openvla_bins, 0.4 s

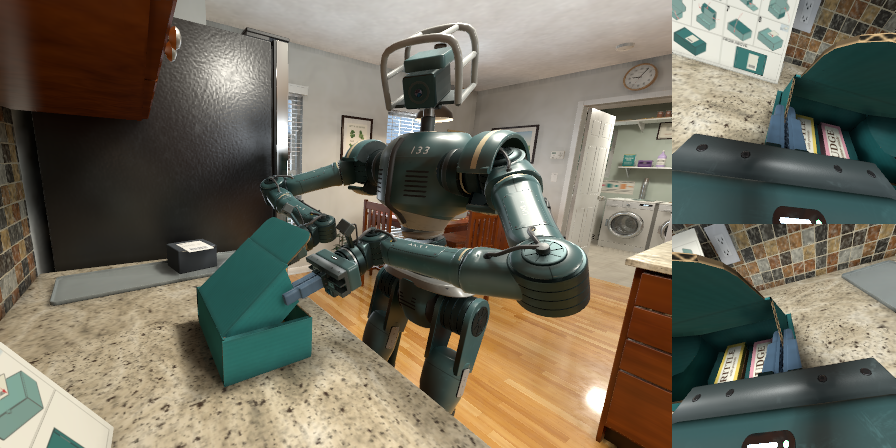R -198 89 703, -81 37 -46, -55 -17 82, 2. L -83 125 530, -80 37 -48, -57 -20 80, 2. Base. Camera 1266, 3 -98 -19

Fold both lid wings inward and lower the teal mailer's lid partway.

128 128 128 128 128 128 0 128 128 128 128 128 128 84 128 128 128
